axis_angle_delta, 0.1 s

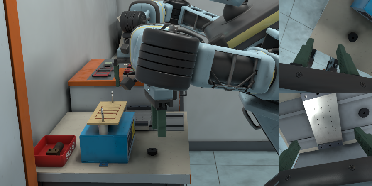R 443 -192 944, 1 0 -100, 100 0 1, 110. L 345 164 915, 0 -1 -100, 30 -96 1, 47. Base. Camera 291 1144 1290, 10 -96 -27, -100 -9 -4

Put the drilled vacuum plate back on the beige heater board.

right position: -0.1 -0.5 -4.0; rotation: -0.80 0.59 -0.11 0.2
left position: 0.0 0.0 0.0
base: 0.0 0.0 0.0
